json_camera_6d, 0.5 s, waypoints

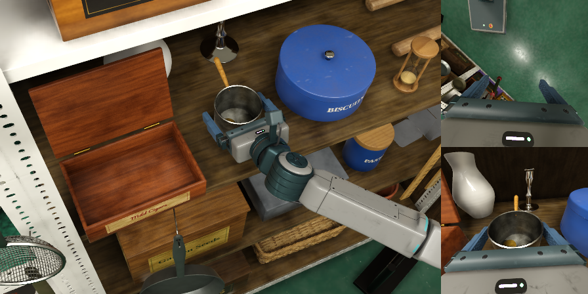R 28 -77 1063, -44 -62 65, 89 -36 27, 110. L -125 675 309, -5 53 85, -35 79 -51, 110. Camera 905, 5 -53 -85
{"right": {"position": [0.028, -0.077, 1.063], "rotation": [-0.064, -0.702, -0.709, 0.895, -0.355, 0.271], "gripper": 0.110}, "left": {"position": [-0.125, 0.675, 0.309], "rotation": [0.936, 0.321, -0.148, -0.350, 0.786, -0.509], "gripper": 0.110}}

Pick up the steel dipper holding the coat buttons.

{"right": {"position": [0.028, -0.080, 1.058], "rotation": [-0.064, -0.702, -0.710, 0.895, -0.356, 0.271], "gripper": 0.083}, "left": {"position": [-0.124, 0.675, 0.309], "rotation": [0.936, 0.321, -0.147, -0.350, 0.787, -0.509], "gripper": 0.110}}
